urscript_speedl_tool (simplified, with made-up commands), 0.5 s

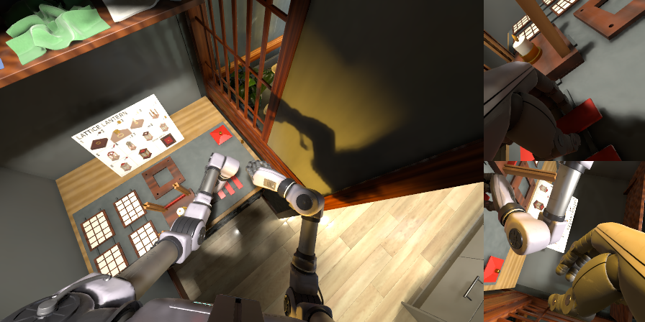R 66 596 217, -10 49 87, -100 -4 -9, 26, tips 15 27 125, 22 67 125, 5 68 125, -11 41 66, -27 38 60. L -147 900 208, -1 100 4, 81 -2 59, 25, tips 15 -26 124, 22 -66 125, 5 -66 125, -11 -40 62, -27 -38 56. Base. Camera 949, 0 93 36, 100 0 0

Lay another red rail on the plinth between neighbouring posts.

right: speedl(in_tool([0.000, 0.000, 0.000, 0.00, 0.00, 0.00]), a=5)
right: rq_move(186)
right: set_thumb([0.000, 0.000, 0.000])
right: set_index([0.000, 0.000, 0.000])
right: set_middle([0.000, 0.000, 0.000])
right: set_ring([0.000, 0.000, 0.000])
right: set_little([0.000, 0.000, 0.000])
left: speedl(in_tool([0.233, 0.041, -0.073, -0.20, 0.94, 0.64]), a=5)
left: rq_move(228)
left: set_thumb([0.000, -0.002, -0.001])
left: set_index([0.000, 0.000, 0.000])
left: set_middle([0.000, 0.000, 0.000])
left: set_ring([0.000, -0.002, -0.008])
left: set_little([0.000, -0.001, -0.005])
set_base([0.000, 0.000, 0.000])
